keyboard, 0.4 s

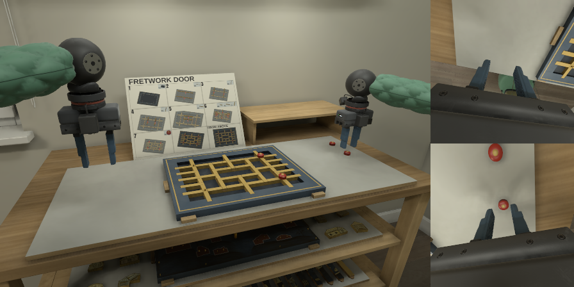R 462 361 849, 0 100 -1, 96 0 28, 32. L -259 260 528, 0 100 0, 96 1 28, 45. Base. Camera 416, 0 39 92, 100 1 0

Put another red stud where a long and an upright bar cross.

R> d2 f2 w1
